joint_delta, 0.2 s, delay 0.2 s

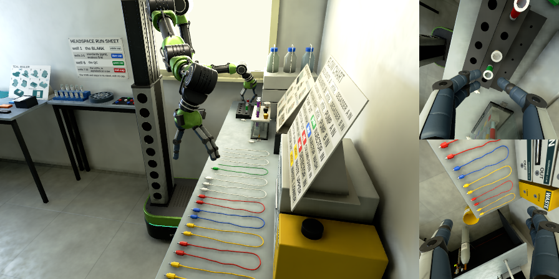R joints 65 58 40 -25 -108 -46, 341 -879 322, 17 -27 -95, 91 -33 26, 126, tips 0 -75 146, 12 74 147, -12 74 147. L joints -3 -1 97 -11 -63 -161, 501 214 109, -10 -2 -99, 96 24 -10, 28, tips 0 23 145, 12 -22 147, -12 -22 147. Torso joints 825. Base. Camera 499 -1583 757, -13 87 -47, 99 13 -3

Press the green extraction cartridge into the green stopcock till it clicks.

L501501461497538507499t500500500i500500500m500500500 B500500500
